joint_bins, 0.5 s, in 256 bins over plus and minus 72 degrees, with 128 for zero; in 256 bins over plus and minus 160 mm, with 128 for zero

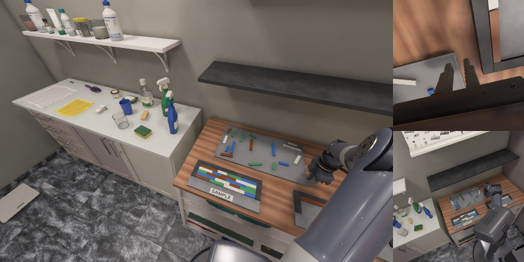R joints 19 50 74 0 56 -111, 553 -171 882, 0 -1 -100, -100 -5 0, 22. Torso joints 504. Base. Camera 17 186 1535, 67 29 -69, 40 -92 0

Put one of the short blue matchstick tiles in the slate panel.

111 142 103 128 139 143 51 128 128 128 128
